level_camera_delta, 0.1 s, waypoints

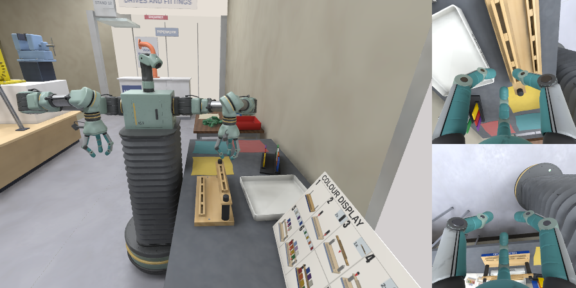R -513 387 862, 1 100 0, 56 0 83, 44, tips 0 -30 146, 26 15 147, -26 15 146. L 60 398 869, 0 100 -1, -96 0 -29, 35, tips 0 26 147, 22 -12 147, -22 -13 146. Base. Camera 617, 1 37 93, 100 -1 0

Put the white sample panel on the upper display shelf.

R499500500501500501501t500500500i500500500m499501500 L537504537500469500499t500500500i500500500m499500501 B500500500
